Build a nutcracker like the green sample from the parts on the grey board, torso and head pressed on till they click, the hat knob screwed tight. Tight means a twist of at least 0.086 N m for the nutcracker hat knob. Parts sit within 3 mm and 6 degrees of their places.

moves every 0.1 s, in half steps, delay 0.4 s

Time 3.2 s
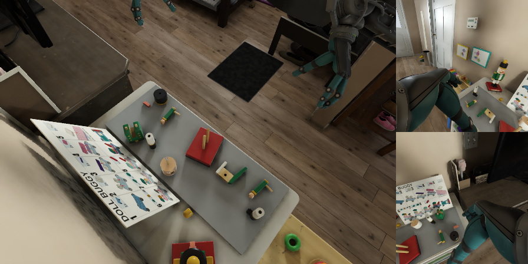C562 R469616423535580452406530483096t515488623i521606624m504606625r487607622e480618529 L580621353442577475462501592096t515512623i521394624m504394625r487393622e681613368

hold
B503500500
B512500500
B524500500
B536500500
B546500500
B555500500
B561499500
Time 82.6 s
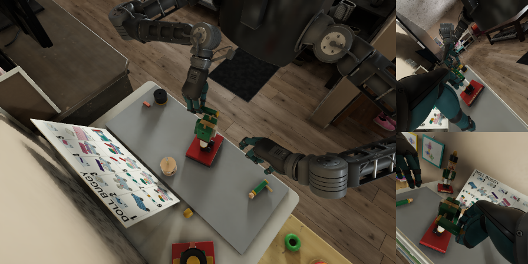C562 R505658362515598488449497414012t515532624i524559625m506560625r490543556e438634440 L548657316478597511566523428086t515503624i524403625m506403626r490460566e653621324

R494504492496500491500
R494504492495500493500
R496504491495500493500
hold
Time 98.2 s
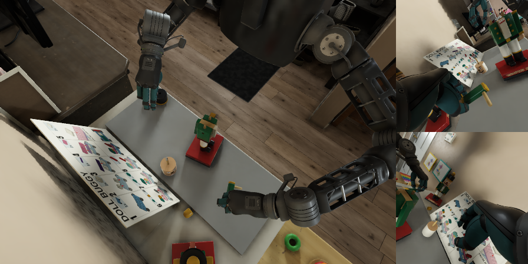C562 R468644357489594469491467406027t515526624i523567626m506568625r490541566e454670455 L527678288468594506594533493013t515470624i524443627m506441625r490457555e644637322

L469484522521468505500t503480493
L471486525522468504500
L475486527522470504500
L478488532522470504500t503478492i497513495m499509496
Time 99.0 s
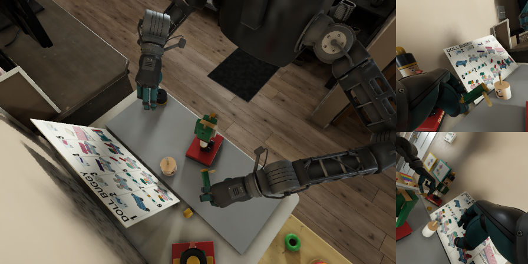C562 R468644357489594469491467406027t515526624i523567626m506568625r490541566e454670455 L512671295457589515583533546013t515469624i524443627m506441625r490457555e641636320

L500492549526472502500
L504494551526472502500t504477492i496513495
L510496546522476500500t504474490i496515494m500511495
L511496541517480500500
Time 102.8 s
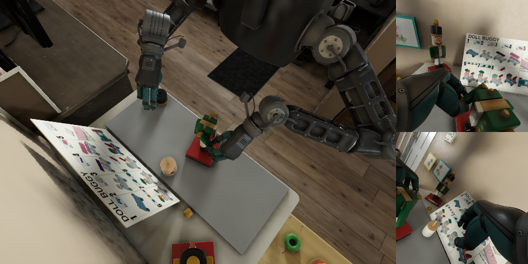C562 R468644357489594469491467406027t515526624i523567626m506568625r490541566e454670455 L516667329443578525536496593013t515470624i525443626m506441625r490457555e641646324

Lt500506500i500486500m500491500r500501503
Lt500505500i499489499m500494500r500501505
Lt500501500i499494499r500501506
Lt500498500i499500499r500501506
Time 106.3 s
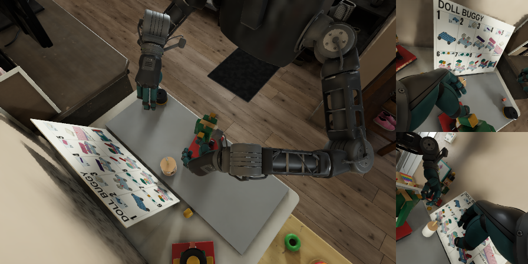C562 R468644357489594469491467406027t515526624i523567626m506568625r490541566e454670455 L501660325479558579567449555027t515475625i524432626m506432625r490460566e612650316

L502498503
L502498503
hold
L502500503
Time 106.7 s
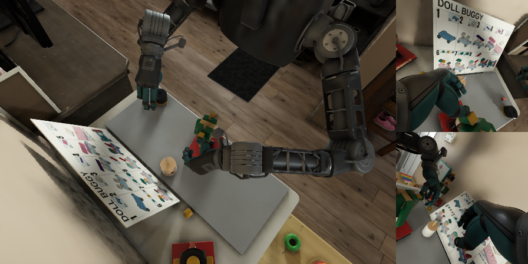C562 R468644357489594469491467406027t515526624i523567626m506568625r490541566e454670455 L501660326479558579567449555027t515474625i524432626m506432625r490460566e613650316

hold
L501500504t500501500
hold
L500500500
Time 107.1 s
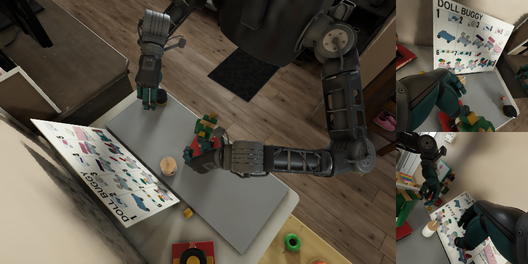C562 R468644357489594469491467406027t515526624i523567626m506568625r490541566e454670455 L502660327479558579567449555027t515474624i524432626m506432625r490460566e614650316

hold
hold
Lt500503501
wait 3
Re481484511
Re455458526 Lt501503500
Re444440534
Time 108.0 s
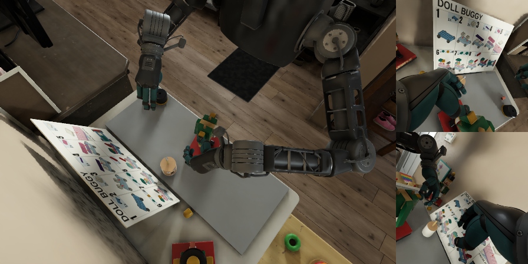C562 R468644357489594468491467406027t515526624i523567626m506568625r490541566e454670455 L502660327479558579567449555026t515473625i524432626m506432625r490460566e614650316

Re446436535
Re450434533 Lt500503500
Re455432529 L501502502t500503500
Re461430527
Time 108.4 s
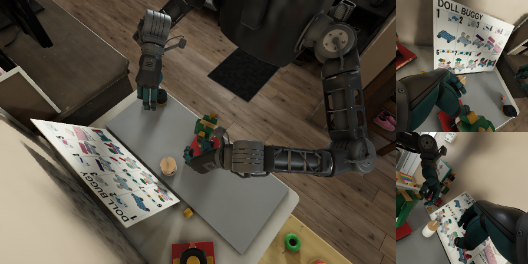C562 R468644357488594469491468406027t515526624i523567626m506568625r490541566e449666458 L502660327479558579567449555026t515473624i524432626m506432625r490460566e614650316

Re467430526
Re472432522 Lt499503501
Re478440518
hold
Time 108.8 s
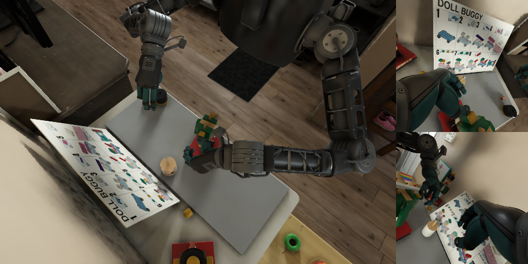C562 R468644357488594469490467406027t515526624i523567626m506568625r490541566e439652465 L502660327479558579567449555027t516474624i524432626m506432625r490460566e614650316

hold
hold
hold
R506508484502498499500t500498500i501502500m500501500 L501492494495502503500t498504500
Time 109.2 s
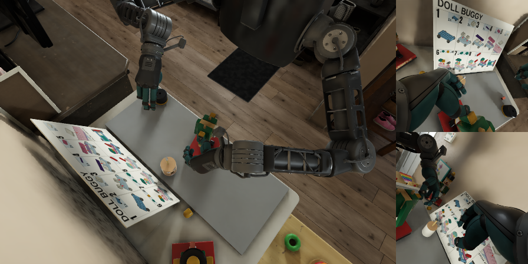C562 R468644357488594469490467406027t515526624i523567626m506568625r490541566e432637469 L502660327479557579567449555027t515474624i524432626m506432625r490460566e614650316

R514516464t500486500i501514500m500513500 L502484486487504506500
R519526447503494498500t500478500i500522500m500522500e507512451 L506474474480504509500
R519536440503492498500t500481500e511514449 L510466469474506511500t500499500
R519548436503492498500e515520448 L516460467472508512500t501497500
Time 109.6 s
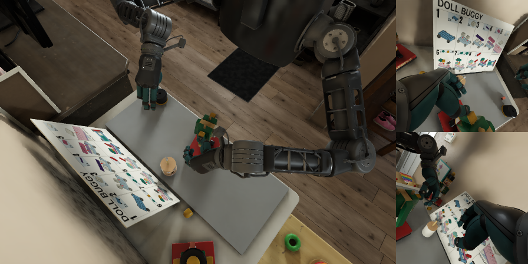C562 R468644357489594469491467406027t515526624i523567626m506568625r490541566e432636470 L502660327479558579567450555027t516474624i524432626m506432625r490460566e614650316

R521556432503492498500 L522456468470510513500
R521562429505490497500 L529452468468512513500
R519566433508490494500 L532450468468512513500
R514562444510492493500 L535448470468512513500
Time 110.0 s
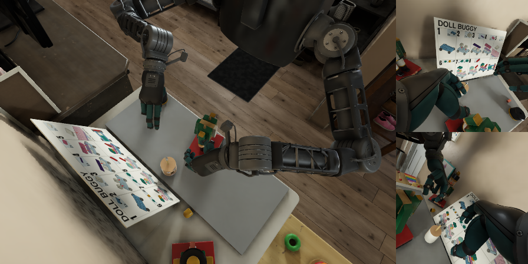C562 R472650345492595471494470405068t515505625i524589626m506589625r490541566e434639460 L503654321477568570572464559029t514477624i524432626m506432625r490460566e615647315

R511556456511494495500 L538450474468514510500
R509550467509494496500 L540452477467514508500
R506542477505496497500 L540452477467514508500
R504534485 L542454480469514507500
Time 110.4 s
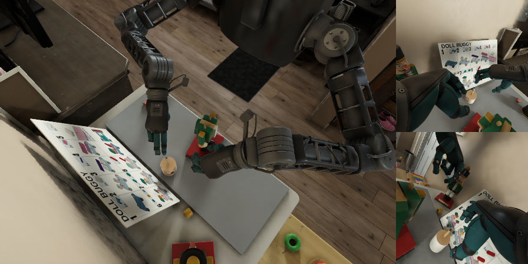C562 R476664331497597476500476403072t515503625i523590626m506590625r490541566e439644448 L509644314475580554580485558027t515475624i524432626m506432625r490460566e621642314

R503528491 L543454482469516507500
R502516496500500500500 L542456483467516506500
L540458484467516506500
L537462486469516505500
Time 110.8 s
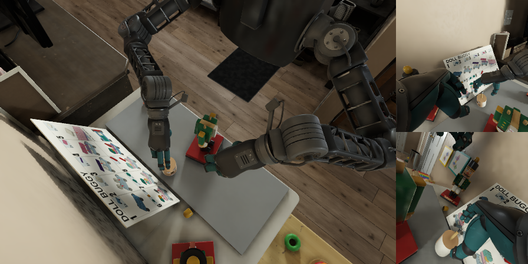C562 R478674325501598481503481402072t515503625i523590626m506590625r490541566e443647441 L518634308474590536586504551027t515474624i524432626m506432625r490460566e629636315

R498500501 L534466489468516503500
L529472489467516501500
L526476492470516502500
L519482496474514501500
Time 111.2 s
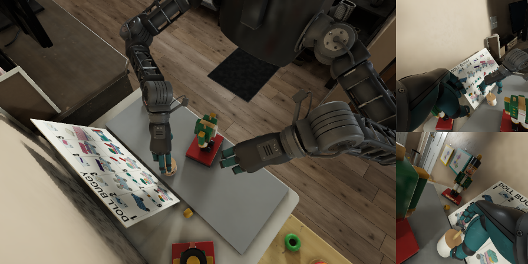C562 R478677324501598481503481402072t515503625i523590626m506590625r490541566e444648440 L526625303473595516591519537027t515474624i524432626m506432625r490460566e637631316

L513488498476510500500
L508492497480508499500
L504494499486508500500
L502498499493504500500
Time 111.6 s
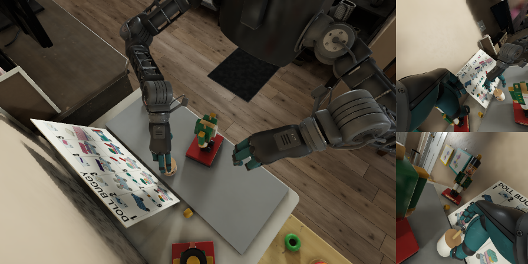C562 R478677324501598481503481402072t515503625i523590626m506590625r490541566e444648440 L532619301473596497594527521027t515474624i524432626m506432625r490460566e644626319

hold
hold
L500500500
hold
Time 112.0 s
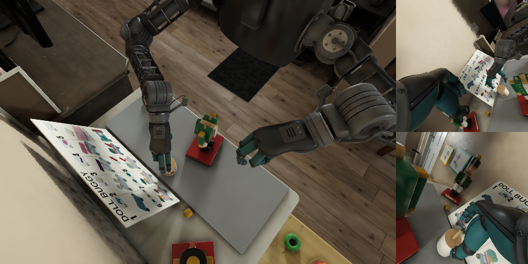C562 R478677324501598481503481402072t515503625i523590626m506590625r490541566e444648440 L534617300472595486595530511027t515474624i524432626m506432625r490460566e647624320

hold
R498514497
R498530494
R499538496502500499500
R499538496
R499534496e503506500
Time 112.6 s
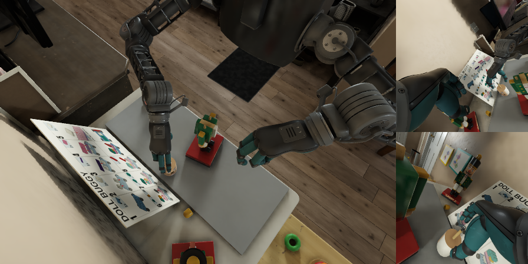C562 R478677324501598481503481402072t515503625i523590626m506590625r490541566e444648440 L534617300472595486595529511027t515474624i524432626m506432625r490460566e647624321

R500530497
R500520497
R502516499
R500508500
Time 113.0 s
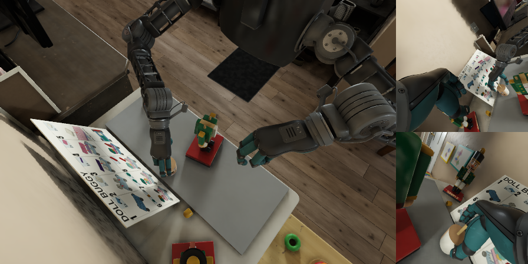C562 R478685323501598482503482402072t515503625i523590626m506590625r490541566e445651440 L534617300472595486595529511027t515474624i524432626m506432625r490460566e647624321

R500504500
hold
Rt500504500i500497500m500495500
hold
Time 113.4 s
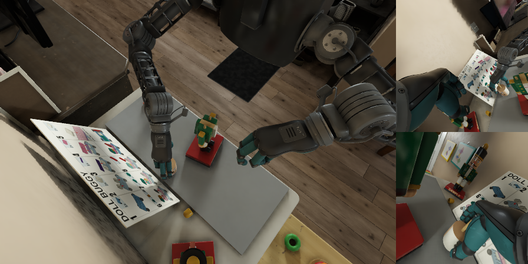C562 R478689322501598482503482402072t515503625i523590626m506590625r490541566e446652440 L534617300472595486595529511027t515474624i524432626m506432625r490460566e647624320

Rt500504500i500497500m500495500
Rt500504500i500497500m500495500
Rt500504500i500497500m500495500
Rt500504500i500496500m500495500
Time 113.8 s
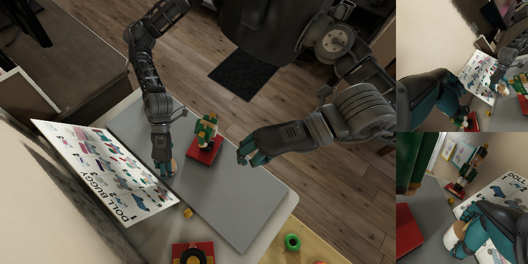C562 R478690322501598482503482402068t515505625i523588626m506588625r490541566e446652441 L534617300472595486595529511027t515474624i524432626m506432625r490460566e647624320

Rt500504500i500496500m500495500
Rt500504500i500496500m500495500
Rt500499500i500496500m500495500
Ri500495500m500499500
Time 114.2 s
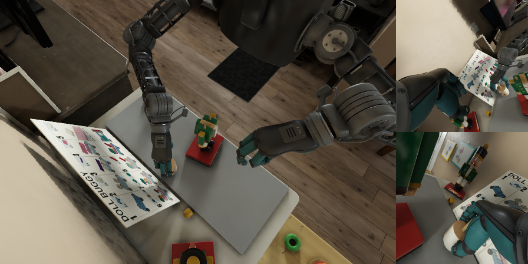C562 R478690322501598482503482402058t515510625i523584626m506581625r490541566e446652441 L534617300472595486595529511027t515474624i524432626m506432625r490460566e647624320

Ri500495500
Ri500494500m500501500
Rt500507499i500497499m500496499
Rt501522497i499491498m500489497r500500498
Rt502535492i499484496m500483495r500500497
Rt503538491i498482496m499483495
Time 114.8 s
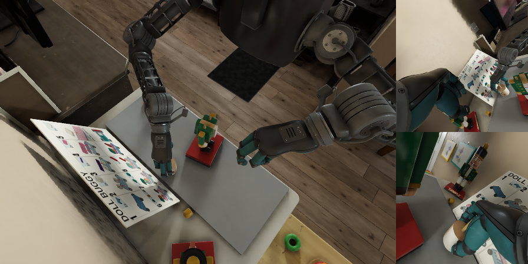C562 R478689322501598482503482402052t515510625i523577626m506577626r490541566e446652441 L534617300472595486595529511027t515474624i524432626m506432625r490460566e647624320

Rt503539490i498480495m499481494r500500497
Rr500500497
hold
Rr500501497
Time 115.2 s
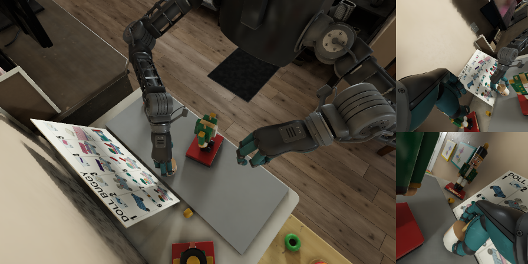C562 R478690323501598482503482402047t515513624i524575625m506575625r490541563e446652441 L534617300472595486595529511027t515474624i524432626m506432625r490460566e647624320

hold
R500498500
R500486500r500501497
R500470500500498500500
R500456500500496500500
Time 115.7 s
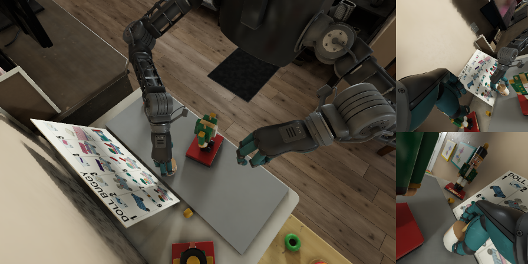C562 R478689323501598482503482402047t515513624i524574625m506574625r490541560e446652440 L534617300472595486595529511027t515474624i524432626m506432625r490460566e647624320

R501444502500494500500
R505430504500492500500
R508418504500492500500
R513406508498490501500
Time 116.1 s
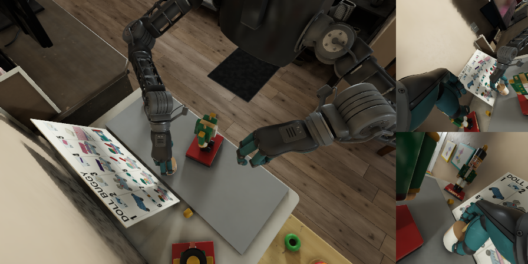C562 R478687323501598482503482402047t515513624i524574625m506574625r490543556e445651440 L534618300472595486595529511027t515474624i524432626m506432625r490460566e647624320

R519400513495488503500e484458494
R525402519492488506500e483456497
R532406524489488505500
R541410527489486505500
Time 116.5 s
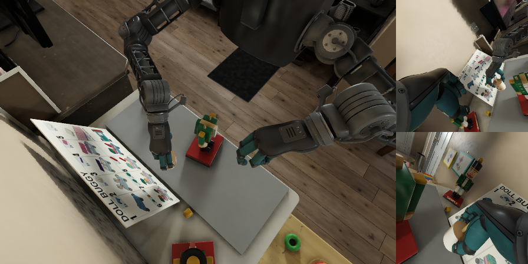C562 R479672323502598482508482402047t515513624i524574625m506574625r490543556e443646439 L534617300472595486595529511027t515474624i524432626m506432625r490460566e647624320

R549414532490484507500
R558424538492482506500
R564436543497480502500
R568454545509476499500
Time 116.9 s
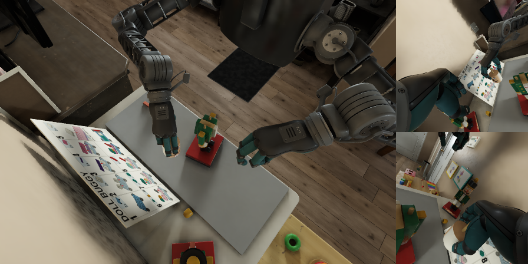C562 R484652327501597476517476404046t515513624i524574625m506574625r490543556e440637438 L534617300472595486595529511027t515474624i524432626m506432625r490460566e647624320

R567470541517474496500
R553488531517476493500
R538504523515480494500
R526512516509484496500
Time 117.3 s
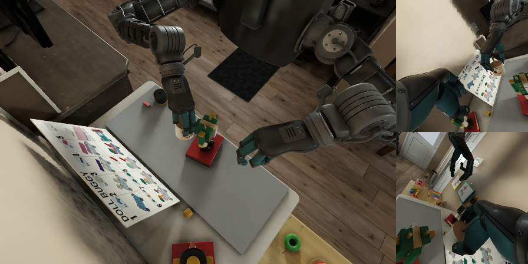C562 R496635334501596471531472409046t515513624i524574625m506574625r490543556e438632437 L534617300472595486595529511027t515474624i524432626m506432625r490460566e647624320

R517516510505486497500
R509518506502488499500
R505516504502490499500
R503510500
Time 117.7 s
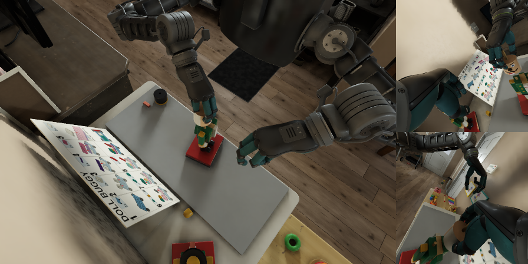C562 R508632342508598482545480413046t515513624i524574625m506574625r490543556e440629433 L534617300472595486595529511027t515474624i524432626m506432625r490460566e647624320

R500504500500498500500
hold
hold
hold
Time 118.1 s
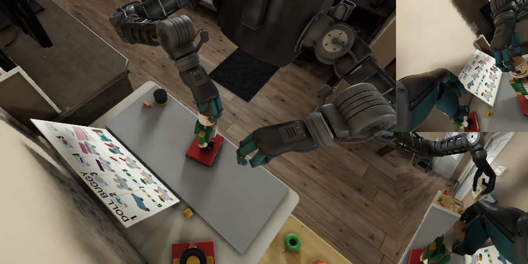C562 R511635344511598485553482417046t515513624i524574625m506574625r490543556e441632433 L534617300472595486595529511027t515474624i524432626m506432625r490460566e647624320

R500502497
R500506497501500502500
R502508496502498503500
R503510498503498505500
R503510498
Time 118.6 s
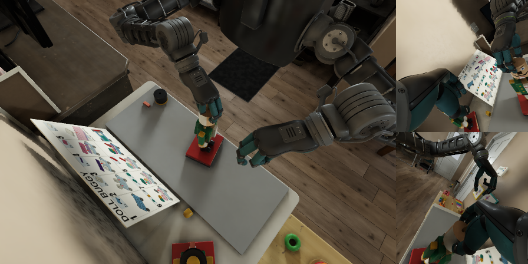C562 R511636344511598485553482417046t515513624i524574625m506574625r490543556e441632433 L534617300472595486595529511027t515474624i524432626m506432625r490460566e647624320

R502508499
R500508500
R500508500
R500508500
